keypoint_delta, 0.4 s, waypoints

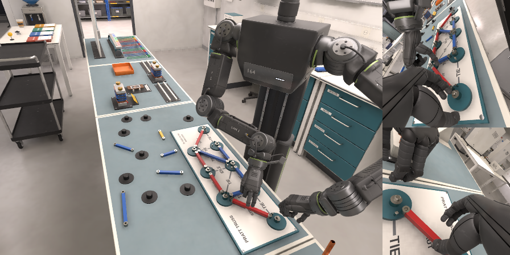R 233 670 565, 1 100 -2, -41 -1 -91, 31, tips 13 18 104, 19 61 105, 5 62 105, -9 34 56, -18 33 50. L 345 658 489, 0 100 0, 75 1 -66, 30, tips 13 -18 104, 20 -61 106, 5 -61 106, -8 -34 56, -18 -33 50. Base. Camera 737, 2 55 83, 100 -3 0

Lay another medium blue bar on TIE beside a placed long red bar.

R500489500498499496502499504t500500500i500500500m500498500l500500500 L500500500503500497496500503t500500500i500500500m500500500r500500500l500500500 B500500500
